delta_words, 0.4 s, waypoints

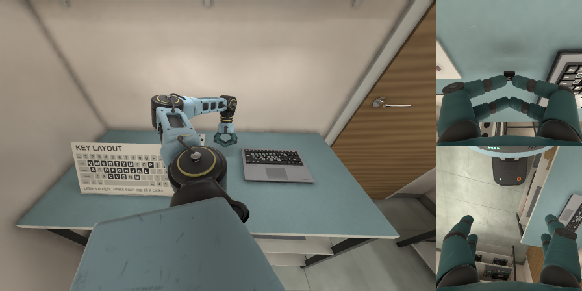R 230 139 -41, 0 100 0, -22 0 98, 112, tips 19 -66 131, 19 66 131, -19 66 131, -19 -66 131. L 36 518 557, -2 96 -27, 100 0 -8, 5, tips 19 11 109, 19 -11 110, -19 -6 108, -19 6 108. Base. Head 77 42. Camera 1375, 0 68 74, 100 0 0

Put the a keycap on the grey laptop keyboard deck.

R right 0 tipaway 0 L right 71 near 26 cw 52 close 5t500497498i500506496m500503498r500497498 B500500500 E500500
